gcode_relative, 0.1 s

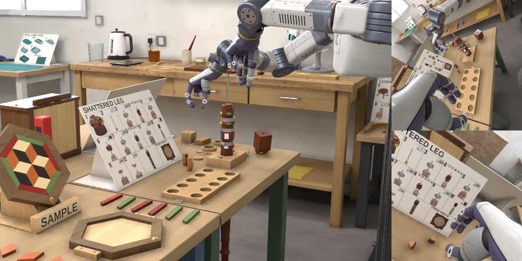R 599 -122 217, 5 13 -99, 94 -34 0, 29, tips 15 25 124, 24 69 126, 6 69 126, -10 40 66, -22 39 60. L 400 328 371, 1 0 -100, -32 95 0, 31, tips 13 -24 124, 21 -74 125, 4 -67 125, -10 -42 57, -22 -41 51. Base. Camera 330 1827 587, 14 -96 -23, -99 -14 0

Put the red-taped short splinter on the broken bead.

T1 G91 G1 X2.6 Y9.7 Z-20.9 A0.1 B-0.5 C-3.8 S29.1
T2 G91 G1 X0.0 Y0.0 Z0.0 A0.0 B0.0 C0.0 S31.3
